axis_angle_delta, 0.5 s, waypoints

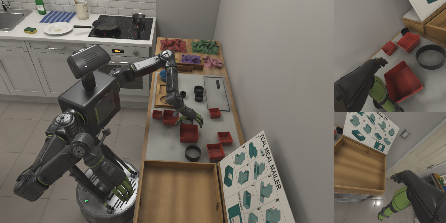R 435 -374 308, 0 0 -100, 100 0 0, 96, tips 15 -12 123, 21 106 124, 4 106 125, -13 107 122, -28 104 102. L 502 234 92, 0 0 -100, -92 -38 0, 96, tips 15 26 115, 21 -119 115, 4 -121 117, -13 -121 113, -27 -114 95. Base. Camera 770 -729 1140, -28 67 -69, 90 43 5

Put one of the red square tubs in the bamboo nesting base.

right position: -0.1 0.0 0.1; rotation: 0.08 -1.00 0.05 0.1
left position: 0.9 -1.2 -0.5; rotation: -0.18 -0.03 0.98 1.2; thumb: 0.0 0.0 0.0; index: 0.0 0.0 0.0; middle: 0.0 0.1 0.0; ring: 0.0 0.0 0.0; little: -0.1 -0.2 -0.2
base: 0.0 0.0 0.0
